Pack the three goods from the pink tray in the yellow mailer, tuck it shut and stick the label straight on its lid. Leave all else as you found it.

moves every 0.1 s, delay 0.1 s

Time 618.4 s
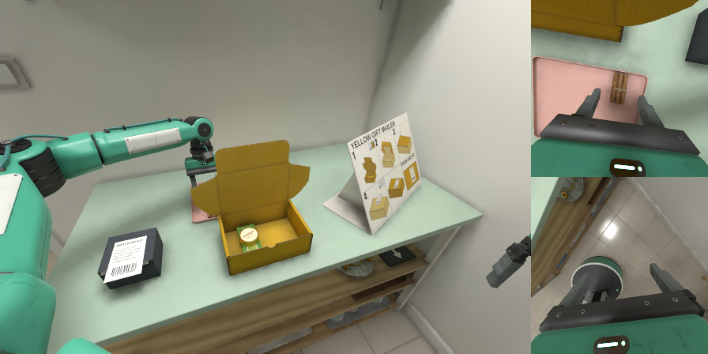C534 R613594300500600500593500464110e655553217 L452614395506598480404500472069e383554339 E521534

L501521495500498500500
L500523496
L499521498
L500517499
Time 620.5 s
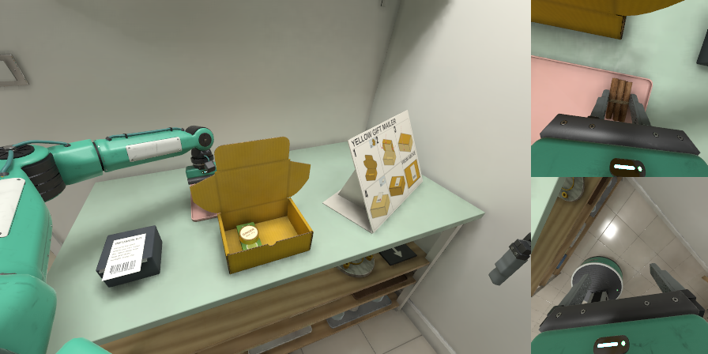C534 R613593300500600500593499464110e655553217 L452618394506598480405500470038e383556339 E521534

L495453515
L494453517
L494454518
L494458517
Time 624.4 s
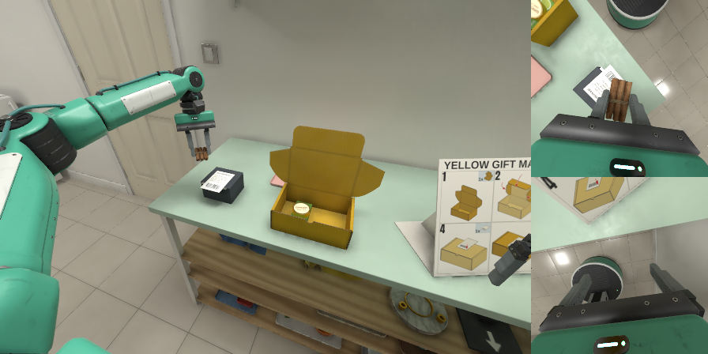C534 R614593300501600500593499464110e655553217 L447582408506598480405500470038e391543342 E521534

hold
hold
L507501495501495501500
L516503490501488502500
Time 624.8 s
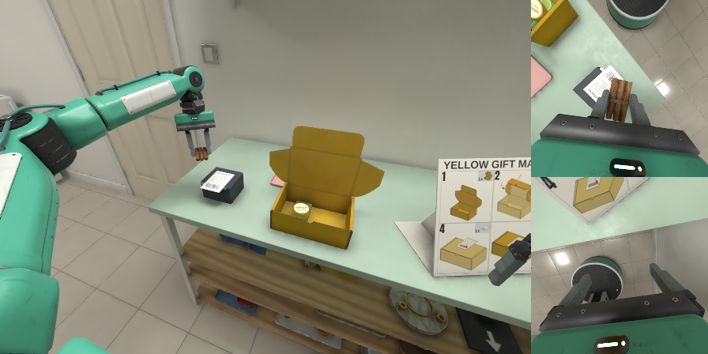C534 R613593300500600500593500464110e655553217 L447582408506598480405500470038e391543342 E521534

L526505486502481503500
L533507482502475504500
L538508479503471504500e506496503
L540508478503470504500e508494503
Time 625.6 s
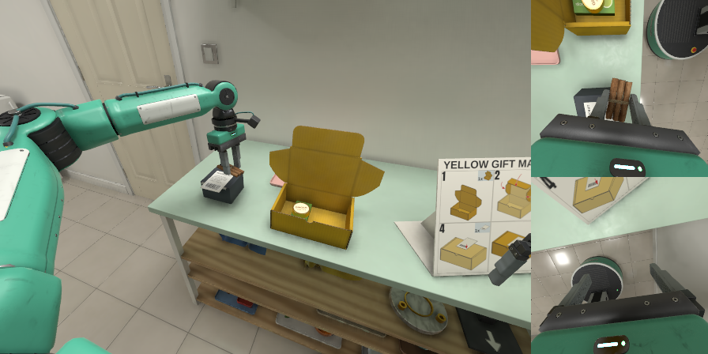C534 R613593300500600500593500464110e655553217 L476589393507599492450496414038e395541344 E521534

L541508483503470501500
L542508485502470500500e526494510
L542509487502469500500e529494510
L542508489502469500500e533494510
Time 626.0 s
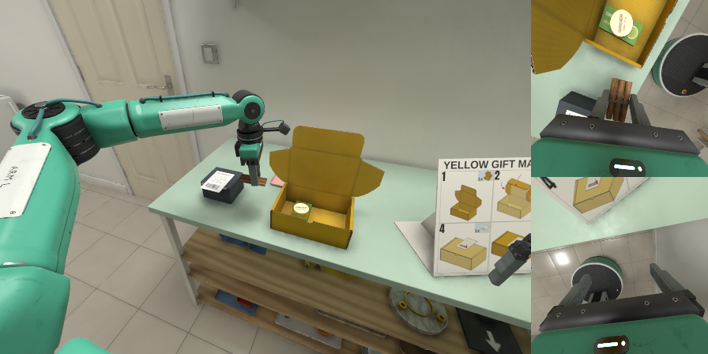C534 R613593300500600500593500464110e655553217 L496594385508600500500500400038e407538348 E521534

L542508490503470499500e535494509
L542508492503470499500e538493508
L543509492503469498500
L544508494503469497500
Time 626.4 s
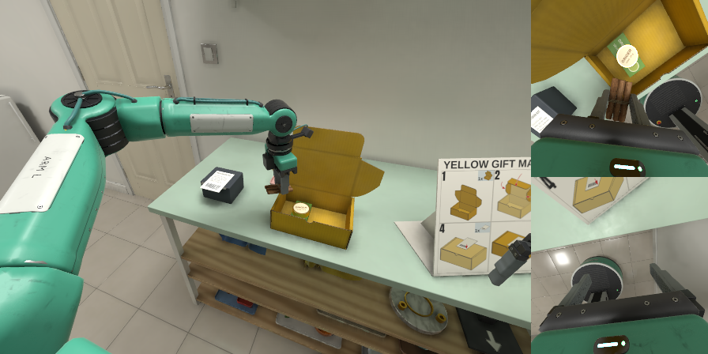C534 R613593300500600500593500464110e655553217 L515598381507599508545504411038e424535352 E521534

L544508495503470497500
L543508495503471496500e544499503
L541508495503472495500e541497500
L538506496502474495500
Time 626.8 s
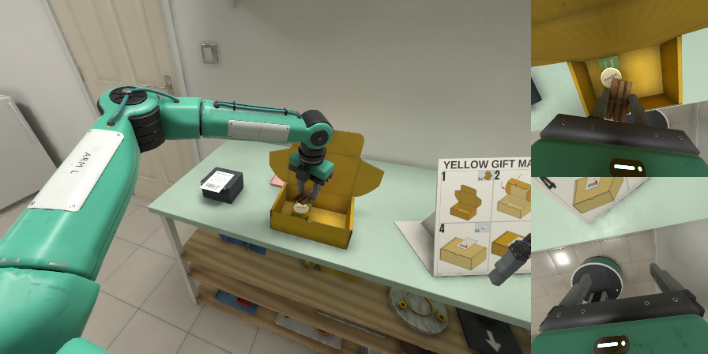C534 R613593300500600500593500464110e655553217 L533602378507599514577504436038e438534353 E521534

L528504497502480496500
L517503498502487497500
L507501499501494498500
hold
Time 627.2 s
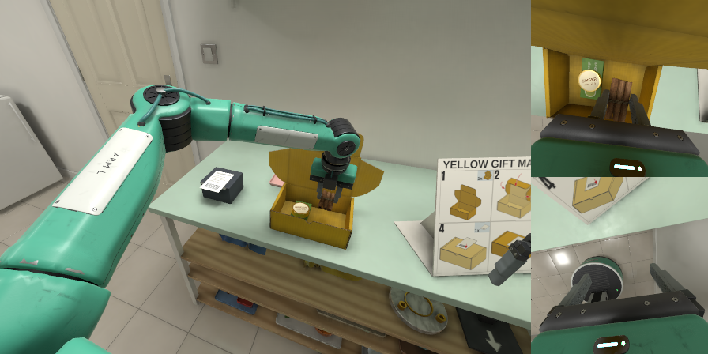C534 R613593300500600500593500464110e654553217 L546604377507598519593501462038e450534352 E521534

L499499499500500500500
hold
L498500499
L497508498
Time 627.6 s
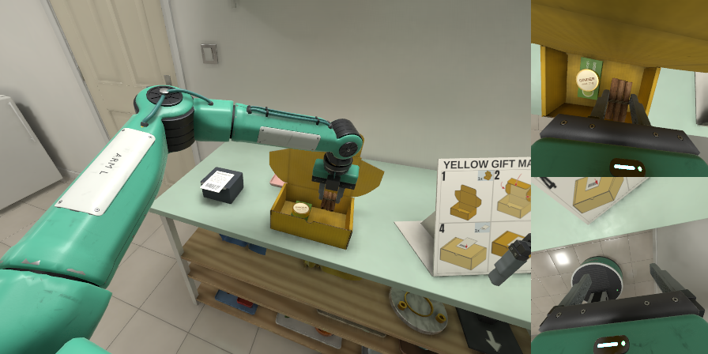C534 R613593300500600500593500464110e655553217 L546604377507598519593500464038e451534352 E521534

L497519498
L497531499e504514503
L498537499
L499536498
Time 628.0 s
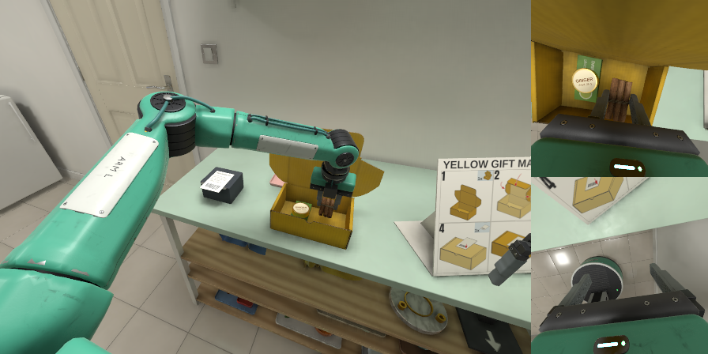C534 R613593300500600500593500464110e655553217 L546615377507598519593500464038e452540353 E521534

L499530499
L498522499
L498514499
L499507500
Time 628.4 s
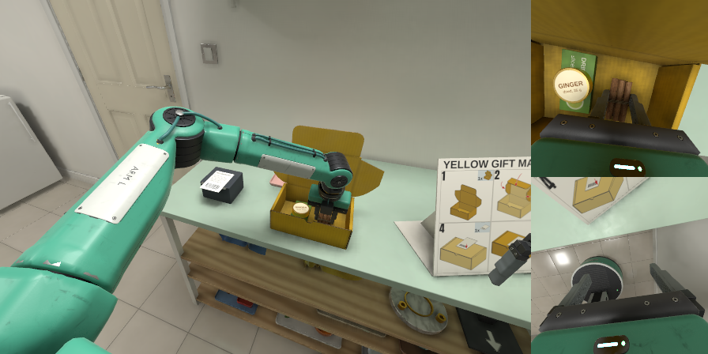C534 R613593300500600500593500464110e654553217 L546626376507598519593500464038e453545354 E521534

hold
hold
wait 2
L499499499500499500512
hold
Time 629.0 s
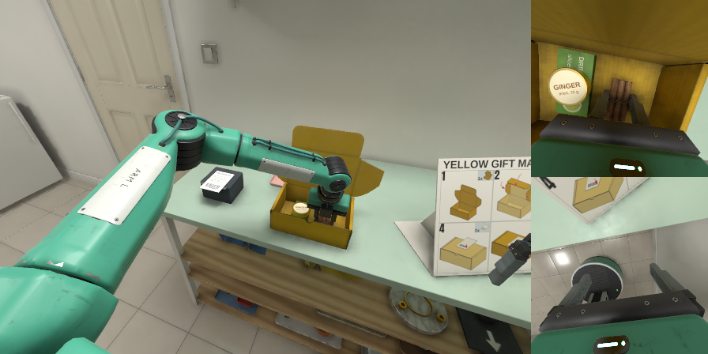C534 R613593300500600500593500464110e655553217 L546628377507598520593500464038e453546354 E521534

hold
hold
R497497504500503501500 L499494500
R494494513501507502500 L499485500e500493499
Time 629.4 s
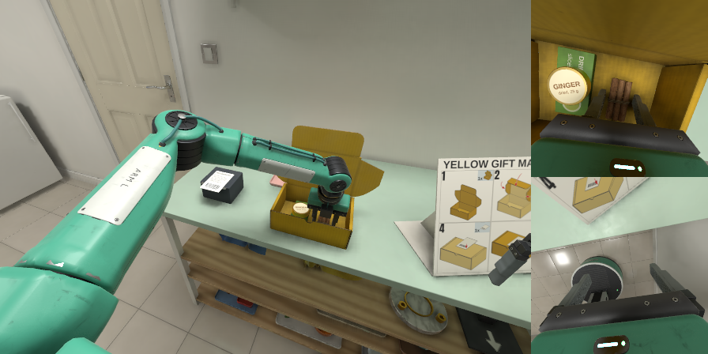C534 R613593300500600500593500463110e654553218 L546628377507598520593500464050e453546354 E521534

R490491525501513503500 L499473500e500486498
R486487537501520505500 L499460500e497479496
R482484544501525507500 L496453500499502500500e494479496
R481483547500526508500 L493452499499504500500e489480496
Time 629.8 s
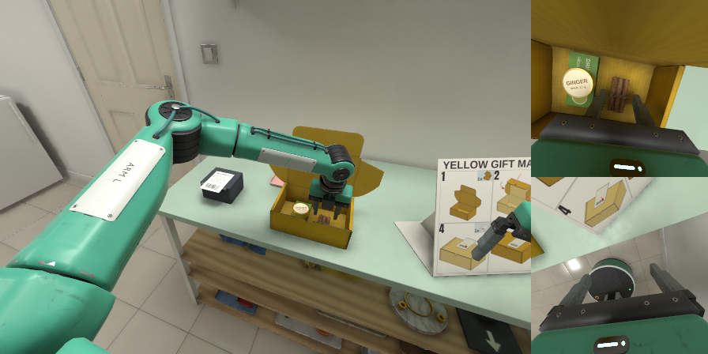C534 R610590310495600501584505446110e653551227 L546617377507598520593500464050e452540353 E521534

R481484548499526508500 L485455499499510499500e479482497
R481485548499527508500 L473460500498518499500
R480485548498527508500 L465463500497524499500
R479485548497526508500 L463464499497526498500
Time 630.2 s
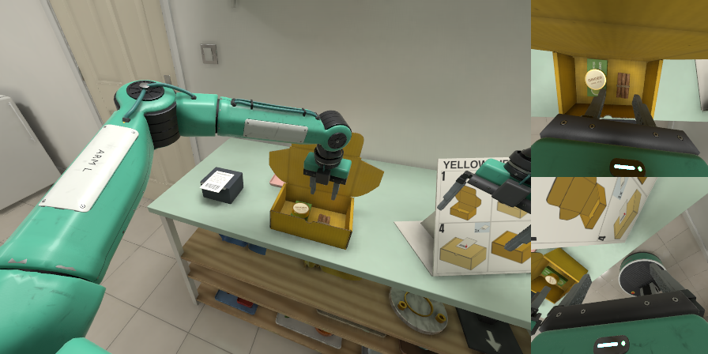C534 R602583332484599504555512417110e648547245 L539598377511598516587499450050e441532352 E521534

R479487548497526509500 L463464500498526497500
R478488548497526509500 L463465501500527496500e458500494
R478488548497526509500 L465467505501528495500e462502493
R477489548496526509500 L467470511501528495500e468507494
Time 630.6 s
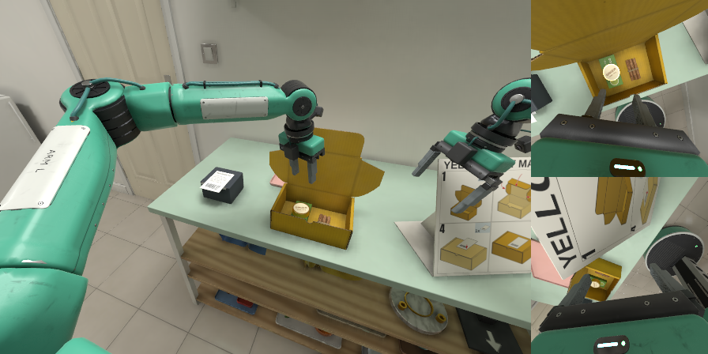C534 R593577353473596507516512402110e639545262 L523582377520598508560494420050e421531350 E521534

R478491547496525509500 L471475518501529494500e477511497
R479492545496524509500 L476481524501529494500e487513500
R483493537496520507500 L481488531502529494500e497514503
R488495525497513505500 L485494537503529493500e506516506
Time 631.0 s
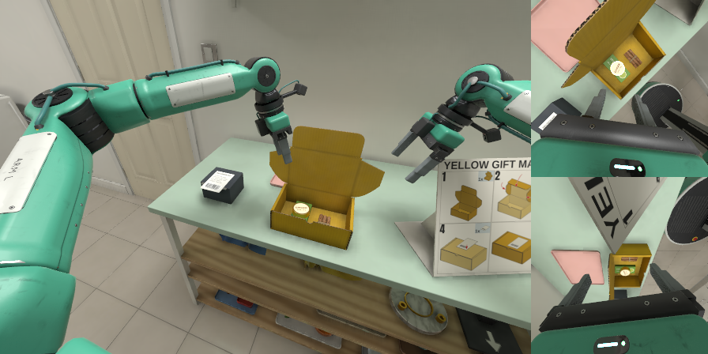C534 R584573374464592513477504403110e627543278 L511571385530595499519492402050e410535348 E521534

R493497513499507503500 L490499540503528493500e516514508
L495503541503525493500
L499504535503520494500
L499504524503513496500
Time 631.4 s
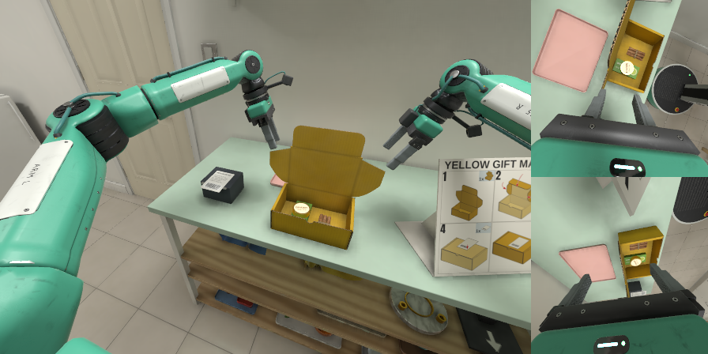C534 R580572382461591515464500407110e621543283 L506570403537592487477496403050e415540351 E521534

L500501513503507498500
L500500504
hold
R500499499 L501499498500500500500
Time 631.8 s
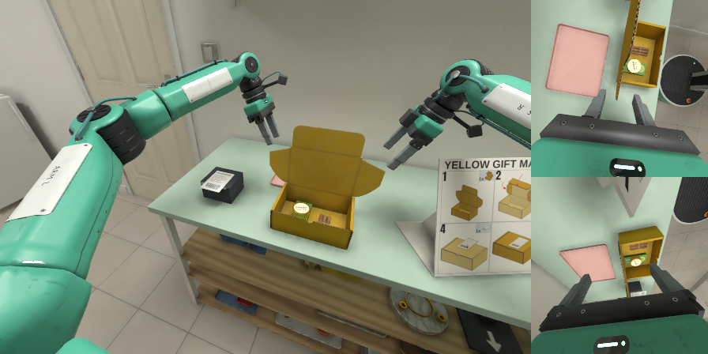C534 R580572381461591515464500407110e621543283 L506572410539591485464500407050e421543352 E521534

hold
L500499499
hold
hold
